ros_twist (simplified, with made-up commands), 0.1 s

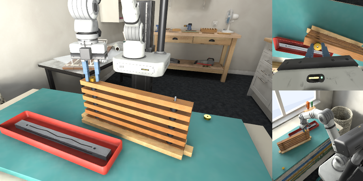R 605 47 214, 0 0 -100, -30 96 0, 25. Base. Camera 1041 370 429, -84 -30 -45, -34 94 1

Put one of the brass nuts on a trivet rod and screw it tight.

twist: {linear: {x: 0.000, y: 0.000, z: 0.000}, angular: {x: 0.00, y: 0.00, z: 0.00}}
gripper: {position: 0.037}
cmd_vel: {linear: {x: 0.000, y: 0.000}, angular: {z: 0.00}}
